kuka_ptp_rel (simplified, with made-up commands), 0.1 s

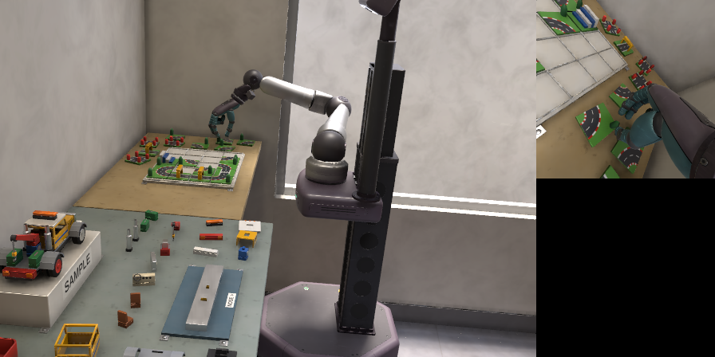R joints 98 80 108 99 -69 70 -12, 452 -269 56, 0 0 -100, 96 29 0, 20, tips 15 29 124, 24 64 125, 6 65 125, -10 40 66, -21 39 59. Torso joints 493. Base. Camera 197 1762 623, 3 -94 -34, -100 -6 6

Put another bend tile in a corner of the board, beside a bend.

PTP_REL {A1 0.06, A2 0.62, A3 -0.66, A4 0.26, A5 -0.26, A6 -0.44, A7 -0.66}
GRIP(20.2)
